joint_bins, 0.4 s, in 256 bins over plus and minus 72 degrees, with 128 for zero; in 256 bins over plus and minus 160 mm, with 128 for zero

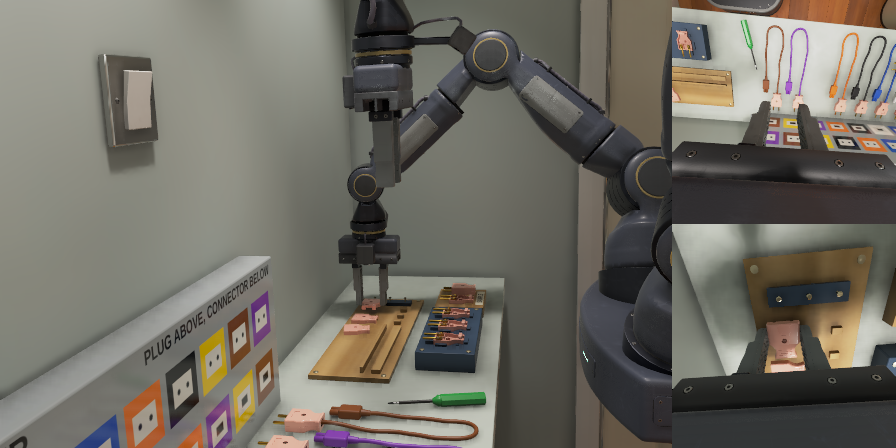R joints -7 49 -13 84 -14 48 97, 544 -216 32, 0 0 -100, -100 0 0, 35. L joints -15 7 -9 87 -19 88 7, 413 269 326, -1 0 -100, 0 100 0, 30. Torso joints 514. Base. Camera 269 1054 417, 25 -95 -18, -97 -25 -5

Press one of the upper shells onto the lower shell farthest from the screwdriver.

124 115 132 139 122 132 112 58 128 128 128 128 128 128 128 69 128 128 128 128
